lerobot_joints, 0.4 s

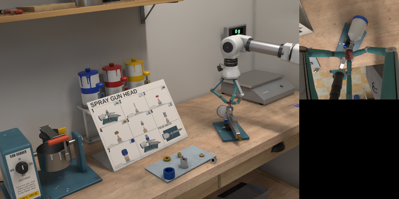R joints 101 53 -89 63 -90 97 -33, 647 -400 1010, 4 -1 -100, -73 -68 -2, 21, tips 0 -16 167, 15 9 168, -15 9 167. Torso joints 327. Base. Camera -165 798 1569, 71 -62 -33, -68 -73 -8
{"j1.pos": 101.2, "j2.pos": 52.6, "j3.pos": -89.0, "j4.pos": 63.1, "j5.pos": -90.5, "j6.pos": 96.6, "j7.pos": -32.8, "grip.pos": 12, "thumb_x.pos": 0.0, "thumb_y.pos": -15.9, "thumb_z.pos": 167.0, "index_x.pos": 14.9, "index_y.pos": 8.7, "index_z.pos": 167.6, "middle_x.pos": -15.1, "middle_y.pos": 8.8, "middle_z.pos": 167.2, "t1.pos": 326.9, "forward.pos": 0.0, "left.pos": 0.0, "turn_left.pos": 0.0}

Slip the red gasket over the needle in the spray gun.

{"j1.pos": 99.4, "j2.pos": 53.0, "j3.pos": -89.2, "j4.pos": 63.8, "j5.pos": -90.7, "j6.pos": 94.8, "j7.pos": -32.5, "grip.pos": 3, "thumb_x.pos": 0.0, "thumb_y.pos": -12.0, "thumb_z.pos": 165.0, "index_x.pos": 10.0, "index_y.pos": 5.6, "index_z.pos": 165.5, "middle_x.pos": -11.1, "middle_y.pos": 6.8, "middle_z.pos": 165.2, "t1.pos": 326.9, "forward.pos": 0.2, "left.pos": 0.0, "turn_left.pos": 0.0}
